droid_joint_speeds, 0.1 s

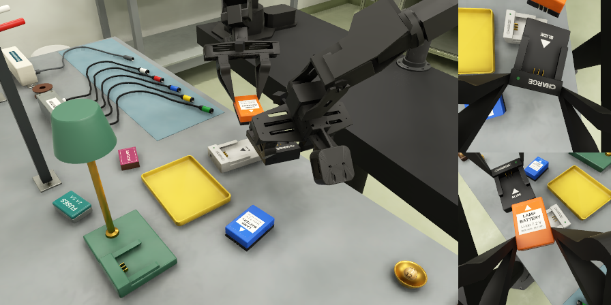R joints 57 29 84 14 32 155, 364 40 115, 22 56 -80, 95 -32 3, 47. L joints 27 13 108 30 53 89, 391 209 97, -5 -42 -90, -98 18 -3, 64. Camera 714 607 484, -38 -69 -61, -87 49 -1

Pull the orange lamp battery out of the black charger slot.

[0.00, -0.06, 0.10, 0.01, -0.03, 0.00, 0.44, 0.00, 0.00, 0.00, 0.00, 0.00, 0.00, 0.11]
